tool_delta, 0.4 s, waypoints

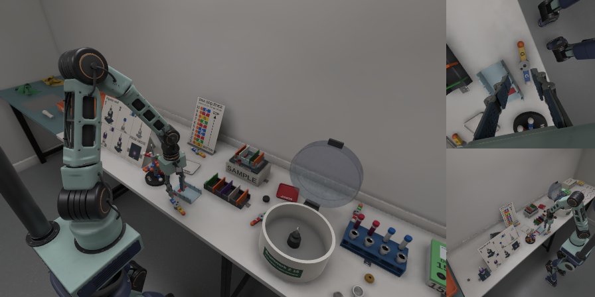R -187 768 754, 2 100 -2, -73 0 -69, 47. Base. Camera 1687, 1 58 81, 100 -2 0

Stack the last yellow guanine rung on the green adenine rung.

R510508538500498506500 B500500500
